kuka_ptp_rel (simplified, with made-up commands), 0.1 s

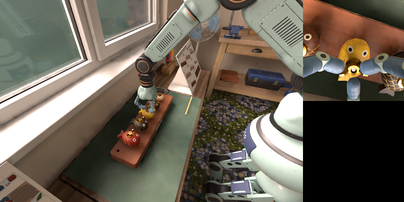R joints -4 39 92 -1 41 -73, 522 34 113, -1 0 -100, 23 97 0, 23, tips 0 -22 130, 16 9 130, -16 9 130. Torso joints 254. Base. Camera 297 513 592, 31 -72 -63, -92 -39 -1

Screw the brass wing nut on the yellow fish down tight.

PTP_REL {A1 0.02, A2 0.06, A3 0.02, A4 0.01, A5 -0.08, A6 -0.03}
GRIP(16.7)
SET_thumb({thumb_x 0.0, thumb_y 4.0, thumb_z -2.1})
SET_index({index_x -6.1, index_y -4.0, index_z -3.7})
SET_middle({middle_x 5.8, middle_y -3.5, middle_z -3.8})
